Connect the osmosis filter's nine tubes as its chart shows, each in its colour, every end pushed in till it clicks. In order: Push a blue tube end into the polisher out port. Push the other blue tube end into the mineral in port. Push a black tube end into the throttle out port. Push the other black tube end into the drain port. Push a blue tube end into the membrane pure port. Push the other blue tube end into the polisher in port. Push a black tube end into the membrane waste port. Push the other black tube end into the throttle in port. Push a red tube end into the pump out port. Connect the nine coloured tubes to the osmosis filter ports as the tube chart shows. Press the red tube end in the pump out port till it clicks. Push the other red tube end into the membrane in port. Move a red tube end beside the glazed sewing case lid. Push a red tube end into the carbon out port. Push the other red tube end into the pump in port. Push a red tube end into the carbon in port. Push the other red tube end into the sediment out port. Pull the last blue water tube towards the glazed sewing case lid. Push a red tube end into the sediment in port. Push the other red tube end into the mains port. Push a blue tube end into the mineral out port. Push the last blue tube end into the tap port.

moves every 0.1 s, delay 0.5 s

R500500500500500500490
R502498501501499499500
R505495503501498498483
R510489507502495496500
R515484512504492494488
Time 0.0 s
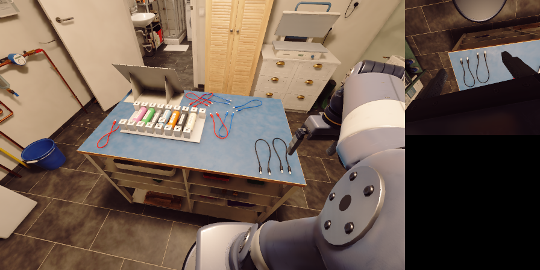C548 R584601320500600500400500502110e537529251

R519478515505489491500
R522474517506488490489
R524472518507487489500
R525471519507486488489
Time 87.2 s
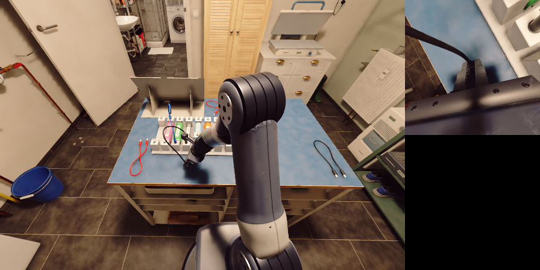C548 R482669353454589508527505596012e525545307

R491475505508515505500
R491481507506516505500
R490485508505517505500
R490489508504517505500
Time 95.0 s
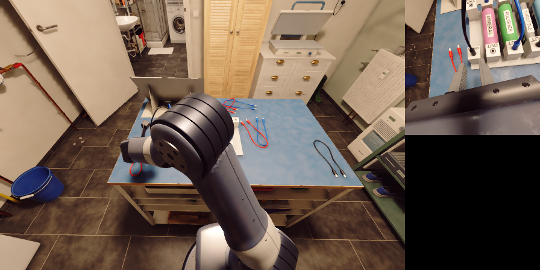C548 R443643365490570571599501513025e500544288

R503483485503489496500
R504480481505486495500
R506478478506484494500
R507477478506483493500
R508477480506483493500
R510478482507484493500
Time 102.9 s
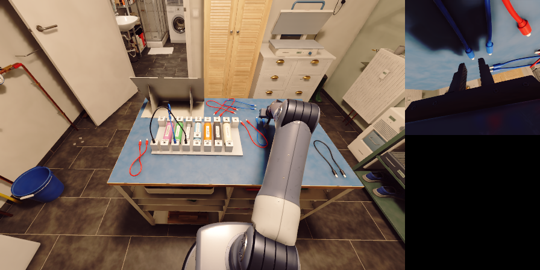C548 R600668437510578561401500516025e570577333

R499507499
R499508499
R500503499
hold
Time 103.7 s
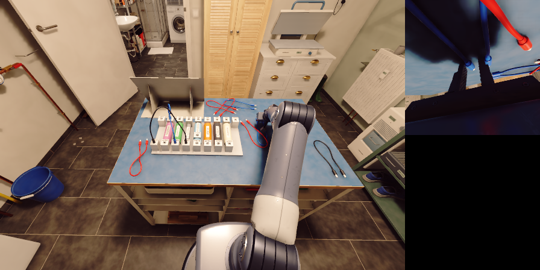C548 R598675438510578562401500515025e570580335

hold
hold
hold
hold
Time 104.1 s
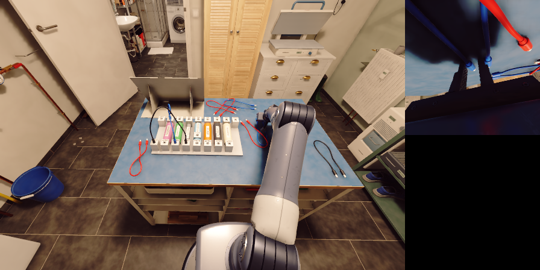C548 R598675438509578562401499515019e570580335

hold
R500495498
R500490497
R499481493
R498474489
R497466483
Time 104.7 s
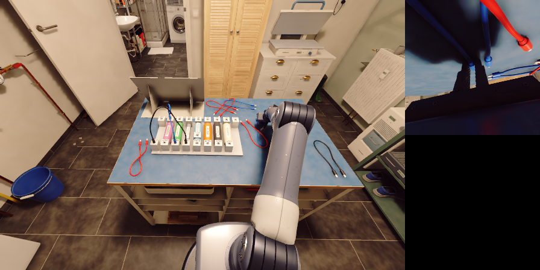C548 R598675437509578562401500515012e570580335

R496462478499501501500
R494459473
R493459469498501501500
R492458468498501502500
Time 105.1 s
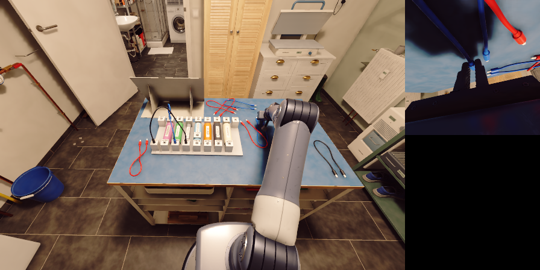C548 R598669436509578562401500515012e570577333

R492457469497502503500
R493456472496502503500
R494455476496503504500
R495453479496503504500
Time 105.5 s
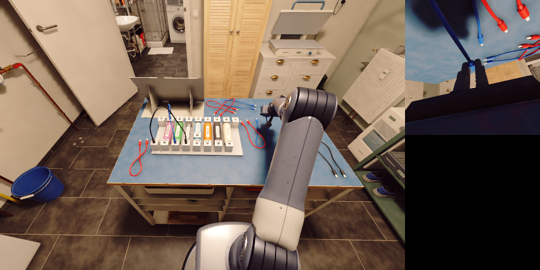C548 R596653426509578561401499516012e567562324

R496453482496503504500
R496451484496503504500
R496451486496504504500
R497452487496504504500
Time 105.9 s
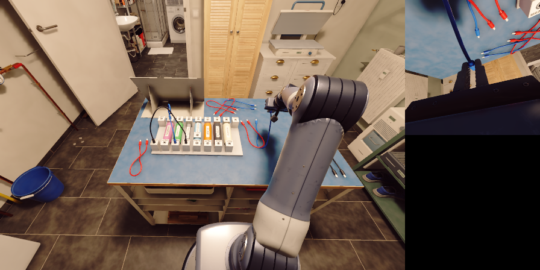C548 R593634413508581558402496519012e562548311

R497452488496503504500
R497452489496503504500
R497454490496504504500
R497455492496504504500
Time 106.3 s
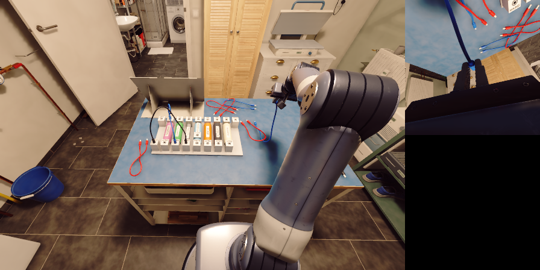C548 R591614406506585553403491524012e559540300

R498456492496503504500
R498460493496503504500
R498467493497503504500
R498477495498502502500
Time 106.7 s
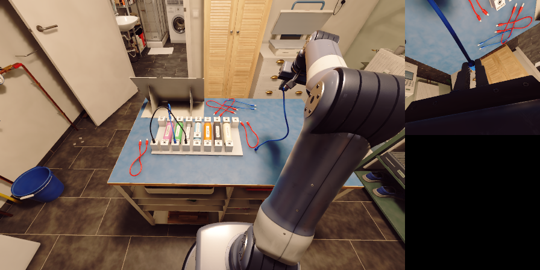C548 R589593401503588547406487530012e557538295

R499486497498501501500
R499493499499500501500
hold
hold
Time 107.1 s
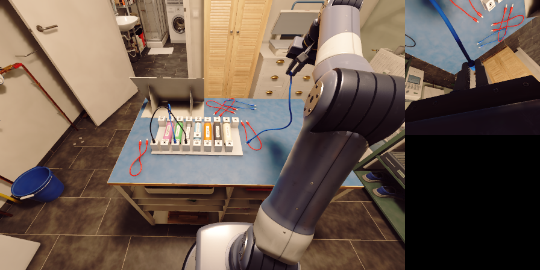C548 R588575398500591542408484536012e557538296

hold
hold
hold
hold
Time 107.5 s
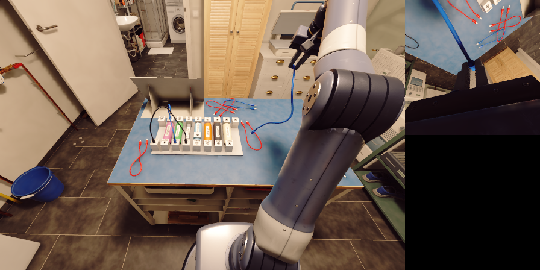C548 R588569398499592540409483537012e559540298

hold
hold
hold
hold
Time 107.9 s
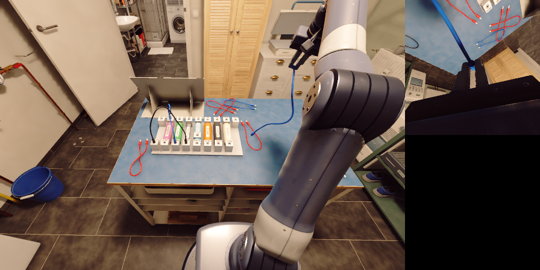C548 R588569398499592540409483537012e559540298

hold
hold
R497500497499501501500
R492501496498502503500
